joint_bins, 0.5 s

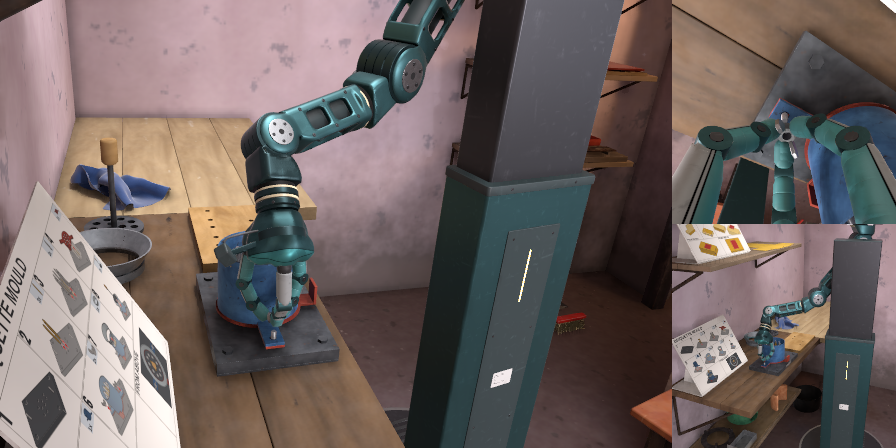R joints -109 31 49 39 -64 106, -137 442 81, 0 0 -100, 99 -16 0, 11, tips 0 -12 151, 13 8 152, -12 7 152. Torso joints 834. Base. Camera -824 740 539, 80 -45 -39, -46 -89 8

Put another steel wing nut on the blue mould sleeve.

128 129 122 129 131 125 0 128 128 128 128 128 128 128 128 128 128 128 128 128
